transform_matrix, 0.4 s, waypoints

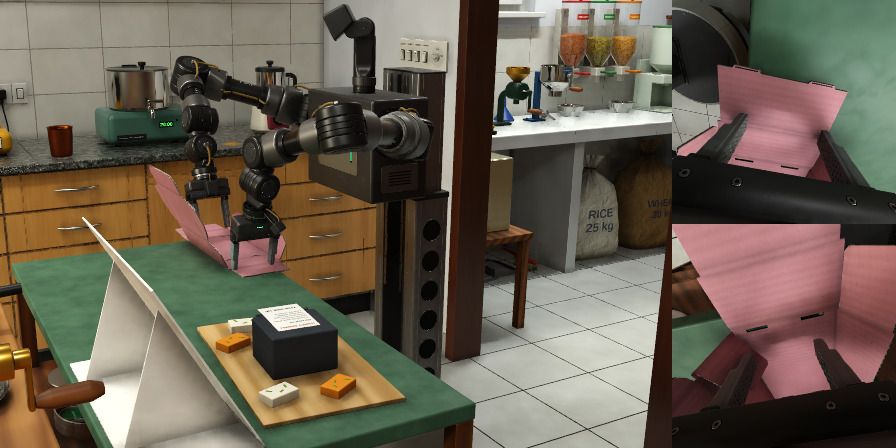R 468 -81 45, 0 34 -94, -100 -1 0, 70. L 470 186 17, 0 -24 -97, 100 -2 0, 84. Base. Camera 1227 1936 618, -47 -84 -26, -87 49 0
right matrix: 0.007 -1.000 -0.004 0.468 -0.940 -0.008 0.341 -0.081 -0.341 0.002 -0.940 0.045; gripper: 0.070
left matrix: 0.022 1.000 -0.004 0.470 0.970 -0.022 -0.242 0.186 -0.242 0.001 -0.970 0.017; gripper: 0.084
base: 0.000 0.000 0.000

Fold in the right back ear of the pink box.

right matrix: 0.010 -1.000 -0.003 0.467 -0.939 -0.010 0.343 -0.086 -0.343 0.000 -0.939 0.052
left matrix: 0.016 1.000 -0.002 0.470 0.970 -0.016 -0.242 0.187 -0.242 0.002 -0.970 0.009
